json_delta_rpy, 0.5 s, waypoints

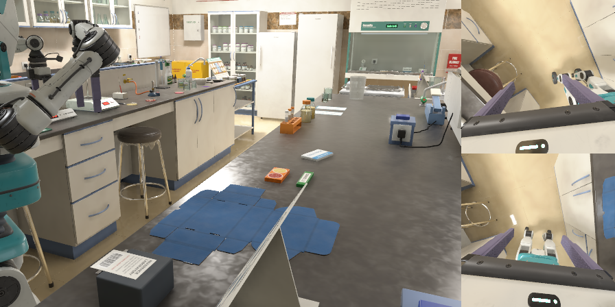R 369 49 295, 0 0 -100, 0 -100 0, 128. L 338 422 245, 0 0 -100, 0 -100 0, 128. Base. Camera -206 -1304 544, 65 70 -29, 73 -68 0

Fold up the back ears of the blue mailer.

{"right": {"position": {"x": 0.7, "y": -1.2, "z": 0.0}, "rotation": {"roll": 0.1, "pitch": 0.0, "yaw": 0.0}}, "left": {"position": {"x": 0.7, "y": -1.1, "z": 0.0}, "rotation": {"roll": 0.1, "pitch": 0.1, "yaw": 0.0}}, "base": {"forward": 44.9, "left": 0.0, "turn_left": 0.0}}
